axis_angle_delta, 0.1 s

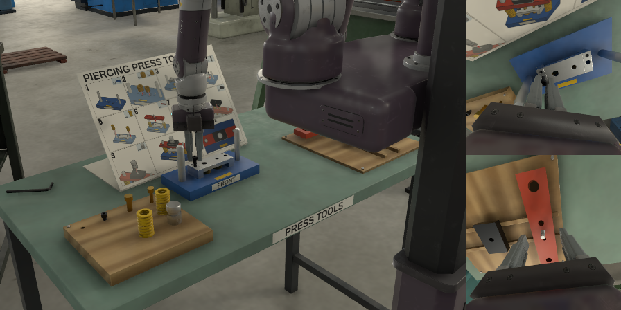R 451 -406 42, 0 0 -100, 100 -7 0, 64. L 468 85 55, 1 0 -100, -56 -83 -1, 12. Base. Camera -466 813 594, 67 -61 -42, -68 -73 -2

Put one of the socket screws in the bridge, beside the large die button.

right position: 0.0 0.0 0.0
left position: 0.0 0.0 -1.2; rotation: -0.25 -0.96 -0.11 0.1; gripper: 0.0
base: 0.0 0.0 0.0
